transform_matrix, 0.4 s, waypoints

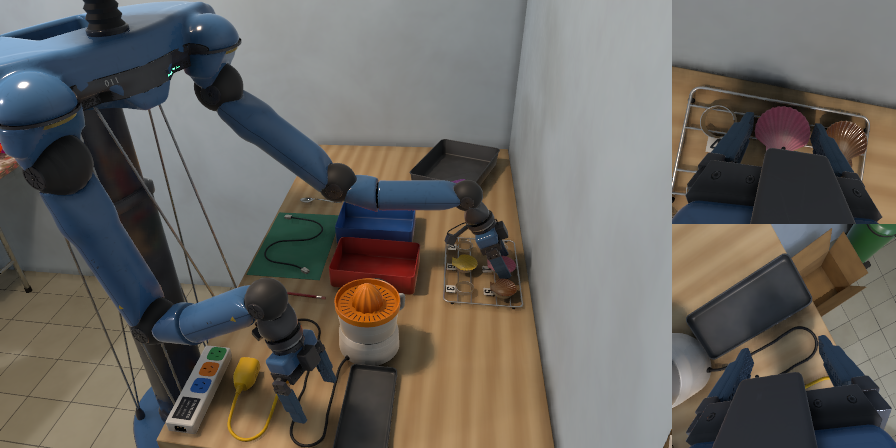R 545 -160 881, 34 0 -94, 0 -100 0, 94. L 727 455 830, 44 15 -88, 34 -94 1, 82. Base. Camera 968 -679 1700, -46 70 -55, 86 51 -7
right matrix: 0.940 0.000 0.342 0.545 0.001 -1.000 -0.002 -0.160 0.342 0.002 -0.940 0.881; gripper: 0.094
left matrix: 0.831 0.340 0.440 0.727 0.303 -0.940 0.154 0.455 0.467 0.005 -0.885 0.830; gripper: 0.082
base: 0.000 0.000 0.000

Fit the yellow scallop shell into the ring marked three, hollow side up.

right matrix: 0.940 0.000 0.342 0.546 0.001 -1.000 -0.002 -0.160 0.342 0.002 -0.940 0.881
left matrix: 0.830 0.340 0.442 0.725 0.302 -0.940 0.155 0.454 0.468 0.005 -0.883 0.848
